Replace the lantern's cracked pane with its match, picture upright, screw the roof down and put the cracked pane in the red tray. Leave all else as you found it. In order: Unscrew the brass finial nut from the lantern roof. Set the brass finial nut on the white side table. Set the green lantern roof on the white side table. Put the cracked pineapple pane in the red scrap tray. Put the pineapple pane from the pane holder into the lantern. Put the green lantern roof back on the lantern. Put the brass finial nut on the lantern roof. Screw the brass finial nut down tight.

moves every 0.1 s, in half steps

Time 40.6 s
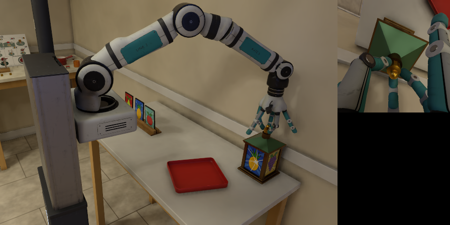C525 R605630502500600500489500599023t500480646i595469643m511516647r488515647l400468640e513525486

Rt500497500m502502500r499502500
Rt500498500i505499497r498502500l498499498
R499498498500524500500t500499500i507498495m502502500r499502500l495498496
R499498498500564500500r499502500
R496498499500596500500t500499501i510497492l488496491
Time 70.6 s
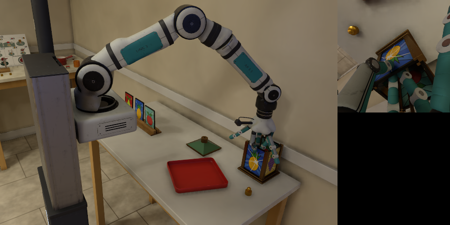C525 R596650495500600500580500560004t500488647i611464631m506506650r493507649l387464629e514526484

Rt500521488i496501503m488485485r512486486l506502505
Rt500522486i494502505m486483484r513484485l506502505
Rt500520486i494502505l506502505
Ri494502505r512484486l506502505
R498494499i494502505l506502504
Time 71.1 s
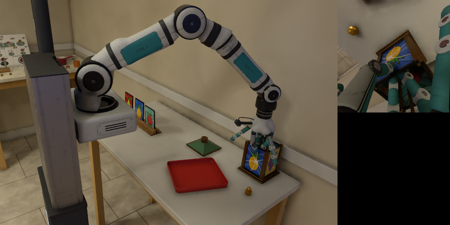C525 R596650494500600500580500560001t500492646i604466637m506507648r494507647l396466636e514526484

R498488499i496501503m487483485l506502504
R498472499l507502504
R498454499l507502504
R498434499l507502504
R498420499l506502503
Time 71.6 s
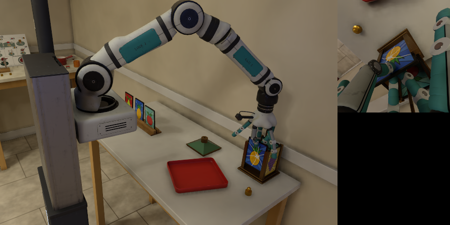C525 R595642494500600500580500560002t500492646i600467640m506507648r494507647l406469643e511522483

R498412499
R500410500
R498412499
R494416500498500501500
R481430501495498505500
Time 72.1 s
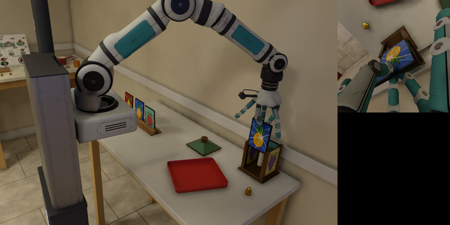C525 R595620494500600499580500560002t500492646i600467640m506507648r494507647l410471644e504512483

R462452502491496510500
R440484499485496516500
R421514500480494519500
R410538501479492521500r513484486l501500501
R410548501479492523500
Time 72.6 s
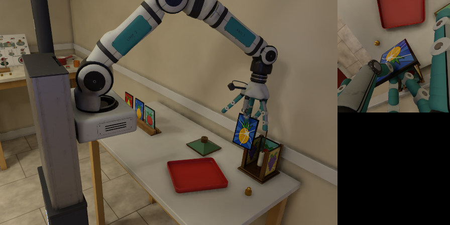C525 R579618494487598485576519562002t500492646i600467640m506507648r494507647l410471644e499508486

R415552501479494523500
R416556501479494523500
R416558501479494523500
R417560499478492525500
R419560500480492526500
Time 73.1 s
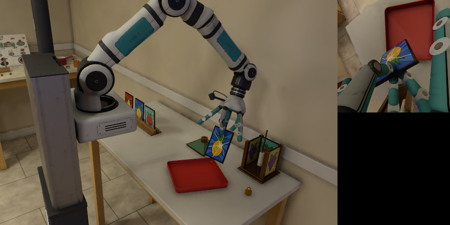C525 R556633494469588465565547560002t500492646i600467640m506507648r494507647l411471645e501512493

R418564502480494526500
R423564501481494524500
R432564499481494522500
R446552499486496519500
R465536500492498512500
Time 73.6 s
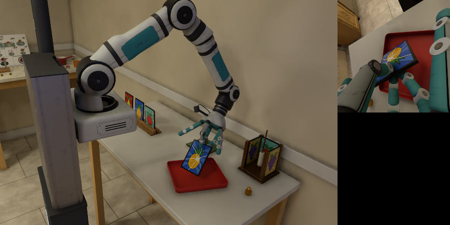C525 R538648494455574450551567554002t500492646i600467640m506507648r494507647l411471645e507523502

R482518499496500507500
R492506498
R499500498
hold
hold
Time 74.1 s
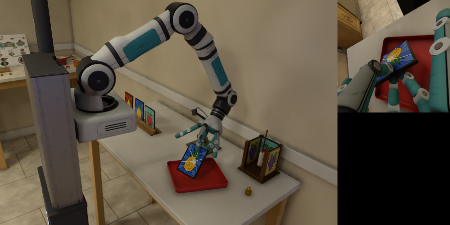C525 R535652494452571448548571552002t500492646i600467640m506507648r494507647l411471645e509526503

hold
Rm487483486r514485486
hold
hold
R499506498
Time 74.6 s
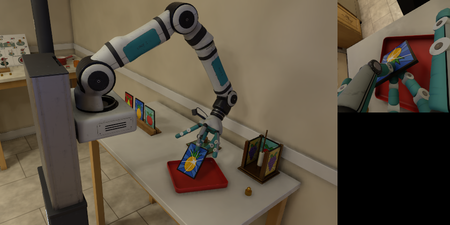C525 R535652494452571448548571552002t500492646i600467640m506507648r495508647l411471645e509526503

R499516496
R497530495498500499500
R497538495
R497538497500498500500
R498532499t500515490m490487490r511488490
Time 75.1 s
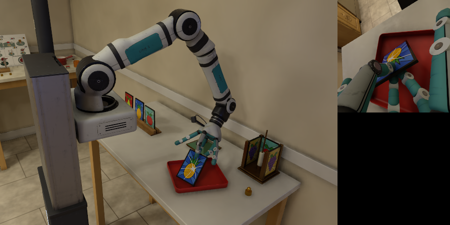C525 R535661493453570447547571552002t500492646i600467640m506507648r495508647l411471645e512531504

R503530503501500498500t500505497m496496497r504496497
R508532509t500499500m501500500r500501500
R511538512505500495500
R513542512511500491500t500499500m500500499r500500499
R510542509513500489500t500499500m500500499r500500499
